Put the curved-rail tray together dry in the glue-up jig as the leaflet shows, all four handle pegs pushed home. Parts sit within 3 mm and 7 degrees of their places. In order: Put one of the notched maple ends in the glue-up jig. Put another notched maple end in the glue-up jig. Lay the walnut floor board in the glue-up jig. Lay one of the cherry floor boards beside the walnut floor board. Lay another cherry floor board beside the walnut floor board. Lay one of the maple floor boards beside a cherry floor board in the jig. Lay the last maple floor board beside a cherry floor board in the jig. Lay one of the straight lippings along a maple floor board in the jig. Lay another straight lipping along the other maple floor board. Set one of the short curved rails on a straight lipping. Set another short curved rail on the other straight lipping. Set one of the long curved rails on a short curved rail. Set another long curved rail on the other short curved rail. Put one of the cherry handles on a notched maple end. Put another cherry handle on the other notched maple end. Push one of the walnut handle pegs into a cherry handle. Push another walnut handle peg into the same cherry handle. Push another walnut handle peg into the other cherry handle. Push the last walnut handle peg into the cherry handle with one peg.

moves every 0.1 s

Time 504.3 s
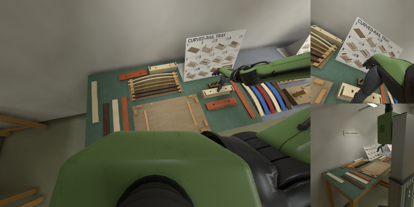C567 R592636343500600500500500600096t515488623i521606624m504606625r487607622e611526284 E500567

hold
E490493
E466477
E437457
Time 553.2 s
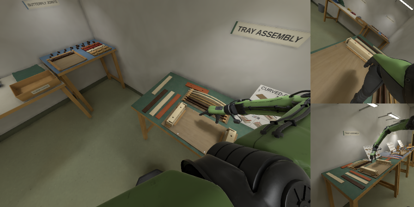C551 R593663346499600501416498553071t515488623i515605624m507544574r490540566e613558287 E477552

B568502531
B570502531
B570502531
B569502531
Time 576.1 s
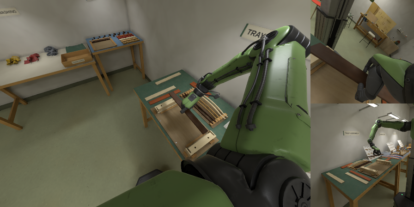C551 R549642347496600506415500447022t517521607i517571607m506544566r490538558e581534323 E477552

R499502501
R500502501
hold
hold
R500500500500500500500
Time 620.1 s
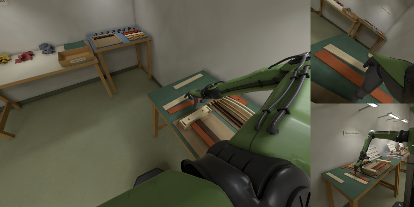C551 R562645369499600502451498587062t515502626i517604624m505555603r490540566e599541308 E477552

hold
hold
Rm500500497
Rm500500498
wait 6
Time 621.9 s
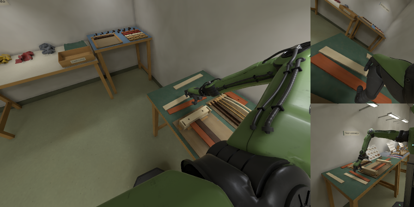C551 R560644372500600500455500589032t516515609i516579609m506544574r490540566e595538312 E477552

Rt500503499i500497500m500499500r500499500
R500500500t500508496i501494498m500500497r500500497
R501500500t500500498i500502500m500501500r500501500
Rm500500501r500500501
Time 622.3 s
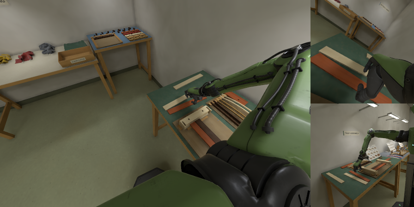C551 R560644372500600500455500589024t516520608i517574607m506544572r490540564e595538312 E477552

Rm500500502
R500500500
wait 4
R500500500
hold
hold
R500502500
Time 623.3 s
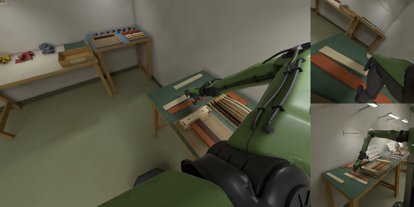C551 R560644372500600500455500589030t516516607i516579608m506544574r490540566e595538312 E477552

R500509500e501510499
R500517500e501518499
R500523500e499521501
R499525501e498522502
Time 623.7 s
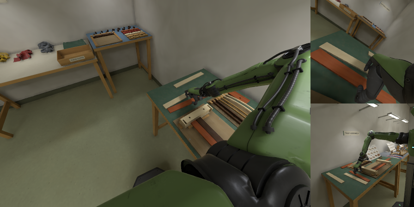C551 R561644371500600500455500589030t516516607i516579608m506544574r490540566e595538312 E477552

R499524501e499522501
R499518500e502521498
R500509500e502512498
Re501503499
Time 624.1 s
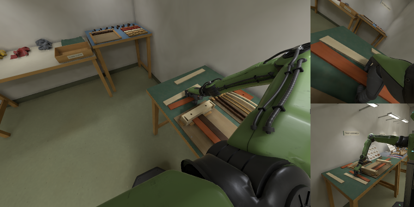C551 R560643372500600501455499589030t516516607i516578608m506544574r490540566e596538312 E477552

Rt500499500
hold
hold
Rt501505500i501495500
hold
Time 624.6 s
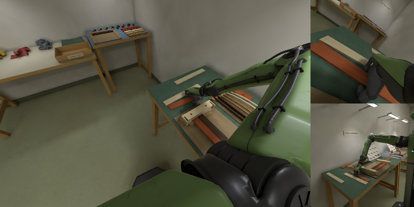C551 R560643372500600501455499589029t516517607i516578608m506544574r490540566e596538312 E477552

hold
R500503499t500503499i500495500
Ri500495500
Rt500499500i499500500
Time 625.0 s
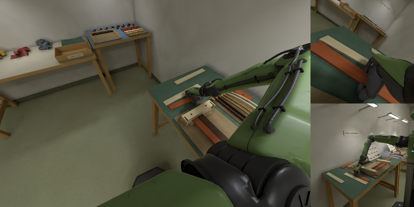C551 R560643372500600501455499589022t516521606i516573607m506544574r490540566e596538312 E477552

Rt500500499i500498499m500500499r500500499
Rt500504499i501495499m500500497r500500497
Rt500507498i501493498
Rm500500497r500500497
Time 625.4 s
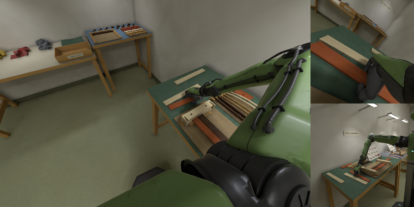C551 R560644372500600500455500589022t516521606i517572607m506544572r490540563e595538312 E477552

Rt501508498i501492498m500500497r500500497
Rt501508499m500500497r500500497
Rm500500497r500500497
Rm500500497r500501497
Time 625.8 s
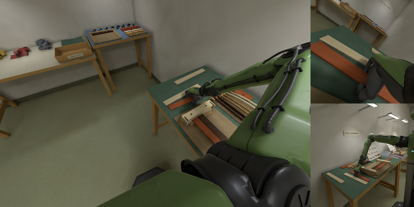C551 R560644372500600500455500589021t516521606i517572607m506544568r490540559e595538312 E477552

hold
Rt500507498m500500498r500498500
Rr500498500
Rr500498500
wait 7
R500500499
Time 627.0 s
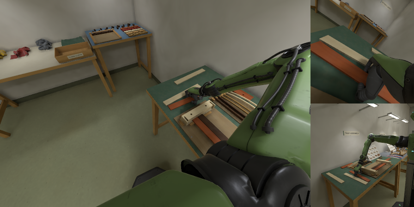C551 R560644372500600500455500589021t516521606i517572607m506544565r490538558e595538312 E477552

R500495499e502496499
R500487500e501487499
R500478500e502481498
R500472499e503479497
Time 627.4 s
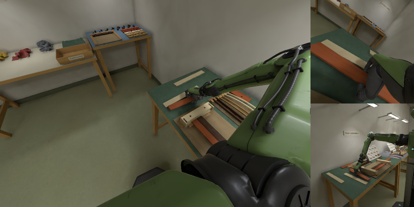C551 R560643372500600500455499589021t516521606i517572607m506544565r490538558e596539312 E477552

R500471499e503478497
R500473499e502478498
R500475499e501478499
R500474498e501478499
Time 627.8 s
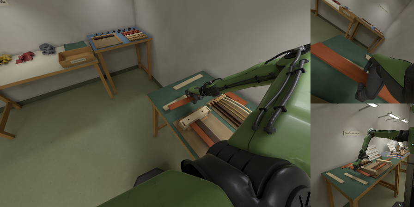C551 R560643372499600501455499589021t516521606i517572607m506544565r490538558e596539311 E477552

R500474498e501478499
R501478498e499478501
R501485498e497482503
hold
